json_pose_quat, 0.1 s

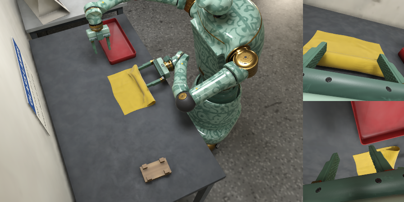R 660 -235 105, -1 26 -97, -100 1 1, 65. L 512 -6 62, 98 -1 -21, -1 -100 1, 110. Base. Camera 834 832 1149, -22 -52 -82, -92 39 0
{"right": {"position": [0.660, -0.235, 0.105], "rotation": [0.088, -0.698, 0.704, 0.094], "gripper": 0.065}, "left": {"position": [0.512, -0.006, 0.062], "rotation": [0.006, 0.779, -0.002, 0.627], "gripper": 0.110}, "base": [0.000, 0.000, 0.000]}

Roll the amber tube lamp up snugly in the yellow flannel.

{"left": {"position": [0.521, -0.006, 0.057], "rotation": [0.005, 0.781, -0.003, 0.625]}}
